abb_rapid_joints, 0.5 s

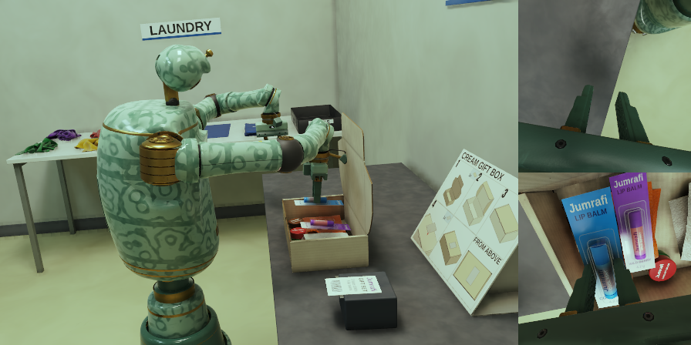R joints 91 -12 -89 59 125 -112 108, 465 110 108, -9 -1 -100, -1 -100 1, 23. L joints 105 82 -87 129 139 -120 -1, 348 353 198, 0 -1 -100, -100 0 0, 30. Torso joints 334. Base. Camera 293 -1406 638, 0 96 -27, 100 -2 -8
T_ROB_R: MoveAbsJ [90.9,-11.7,-88.5,59.1,124.7,-111.9,107.7], vmax, fine, tool0;
T_ROB_R: g_MoveTo 23.3;
T_ROB_L: MoveAbsJ [105.1,82.0,-87.5,129.5,138.8,-119.9,-1.3], vmax, fine, tool0;
T_ROB_L: g_MoveTo 29.6;
Set_torso [334.3];
Set_base [0.0,0.0,0.0];

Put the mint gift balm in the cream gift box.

T_ROB_R: MoveAbsJ [89.6,-11.8,-88.8,58.2,122.9,-110.7,106.2], vmax, fine, tool0;
T_ROB_R: g_MoveTo 21.1;
T_ROB_L: MoveAbsJ [105.1,82.0,-87.5,129.4,138.7,-119.8,-1.4], vmax, fine, tool0;
